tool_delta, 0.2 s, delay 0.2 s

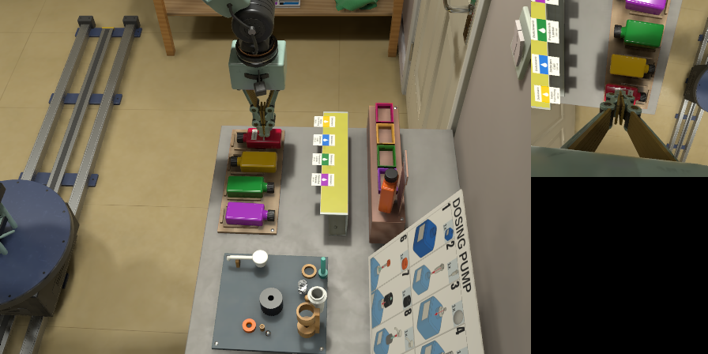R -76 1143 1018, 0 100 0, -100 0 9, 0. Camera 1204, -5 80 60, 100 6 0

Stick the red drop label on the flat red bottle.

R500500500500500500524
